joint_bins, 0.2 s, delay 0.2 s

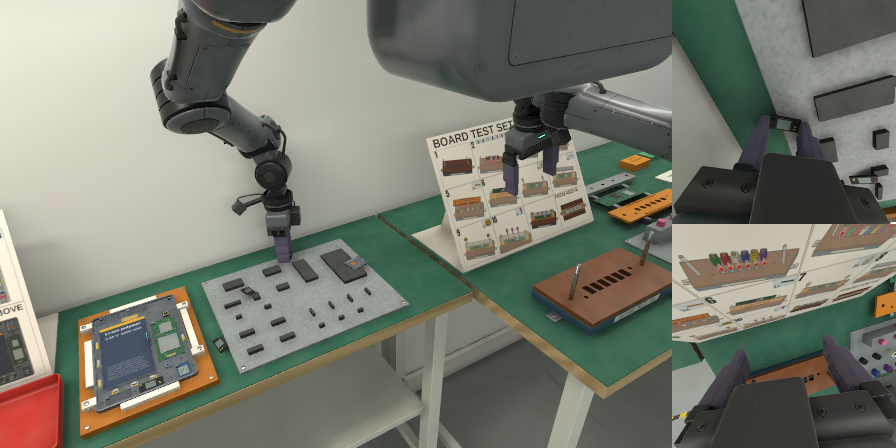R joints -35 10 8 135 3 -100 -1, 239 -351 175, 1 -20 -98, -4 -98 20, 94. L joints 55 14 -92 50 -60 -19 5, 499 130 12, -1 0 -100, -88 47 1, 36. Torso joints 597. Base. Camera -362 405 587, 78 -38 -49, -46 -89 -6

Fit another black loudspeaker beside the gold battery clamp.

128 128 128 128 128 128 128 255 130 132 130 137 123 126 132 86 128 128 128 128
